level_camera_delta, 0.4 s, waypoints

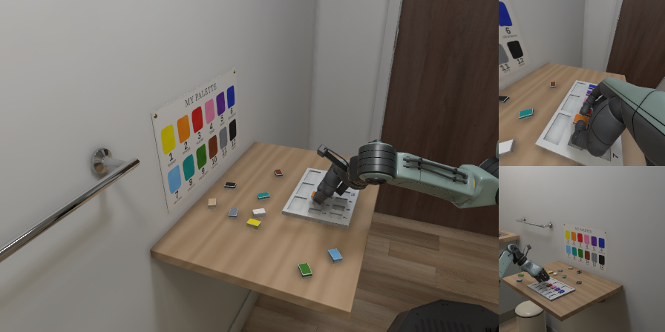R 166 534 796, -49 85 21, 41 0 91, 7, tips 22 37 129, 24 71 131, 8 54 76, -14 52 67. Base. Camera 1375, -2 48 87, 100 3 0

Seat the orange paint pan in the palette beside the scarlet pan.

R502508502500500500493t500506497i501494497m500499501r500500500 B500500500
